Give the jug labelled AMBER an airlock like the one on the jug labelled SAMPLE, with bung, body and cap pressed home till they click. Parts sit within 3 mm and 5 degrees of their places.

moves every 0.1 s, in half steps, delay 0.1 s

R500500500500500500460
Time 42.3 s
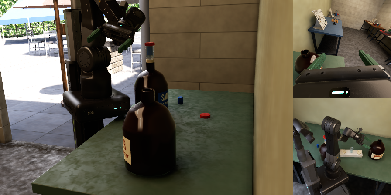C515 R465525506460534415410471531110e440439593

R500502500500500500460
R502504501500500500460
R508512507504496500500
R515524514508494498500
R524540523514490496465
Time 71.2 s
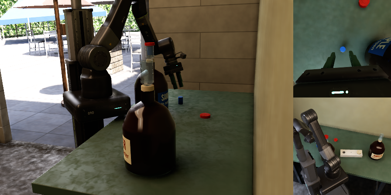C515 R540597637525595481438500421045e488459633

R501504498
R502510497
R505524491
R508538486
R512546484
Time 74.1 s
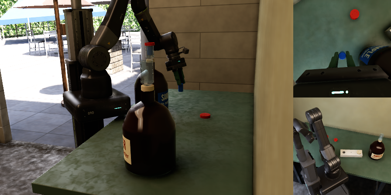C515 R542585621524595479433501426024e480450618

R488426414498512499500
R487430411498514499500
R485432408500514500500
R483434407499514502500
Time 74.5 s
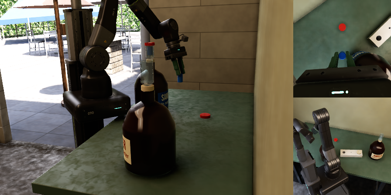C515 R540571606522595477427501431024e470444608

R481436406497514501500
R481440406497514501500
R481442403498514499500
R481442403498514499500
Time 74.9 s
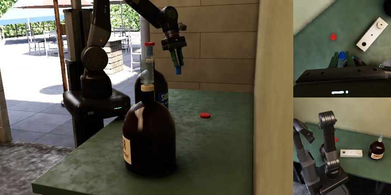C515 R536558586519595475421500439024e457440598

R479444402497514501500
R477446401497514501500
R475448400497514501500
R474450399498514499500
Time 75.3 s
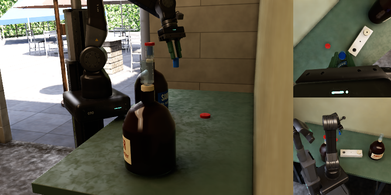C515 R531544563517595473415500448024e444439594

R475452397498514499500
R475454397497514501500
R473456396497514501500
R471458395497516501500
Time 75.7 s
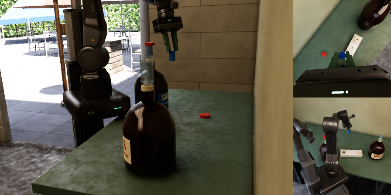C515 R525535542514595472410501456024e441439593

R471460395499516502500
R471464395499516502500
R469466394497516501500
R468470393497516501500
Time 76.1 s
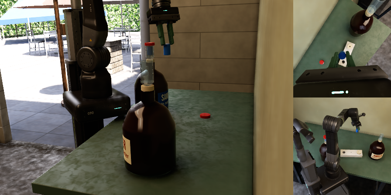C515 R518526520511595471406501467024e444439590

R469472391497516501500
R467476390497516501500
R467480390499516502500
R465486389499518502500
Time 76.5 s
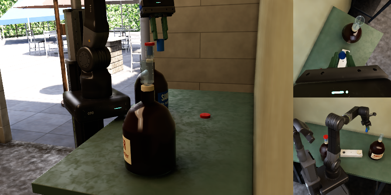C515 R512521501508595469403501476024e449440585

R466492392497518501500
R467498397497518501500
R472502409497516501500
R477506429499512502500
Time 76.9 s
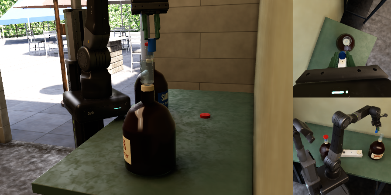C515 R505519479504595469401500488024e456442574

R483506453500508500500
R491504476498506499500
R496500491
hold
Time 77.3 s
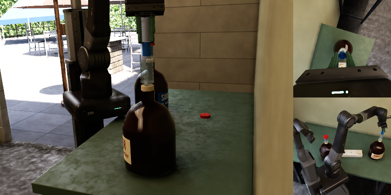C515 R502521467502595468400500495024e460445566

hold
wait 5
R497498505
hold
hold
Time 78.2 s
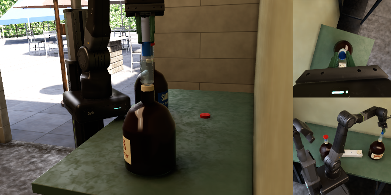C515 R502521467501595468400500495024e459445566

hold
R501500503
R501504503
R498514503
R498524503
